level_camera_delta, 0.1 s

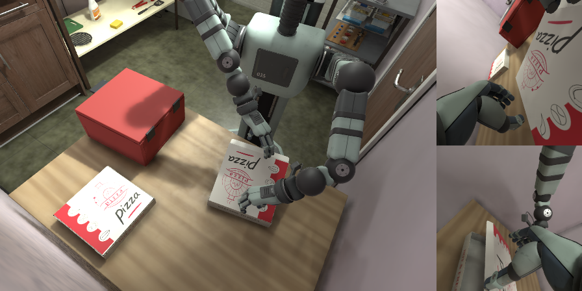R 187 652 484, 12 97 -22, 57 -25 -78, 81, tips 12 -9 103, 18 88 105, 3 89 106, -10 89 102. L 159 711 307, -10 99 -7, 99 9 -5, 31, tips 13 -18 104, 18 -61 105, 4 -62 105, -11 -62 103. Base. Camera 800, 7 81 59, 100 -8 0

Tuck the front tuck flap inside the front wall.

R538516497505493501500t500499500i500501500m500501500r500501500 L468531486501516491501t500501500i500500500m500499500r500500500 B500500500
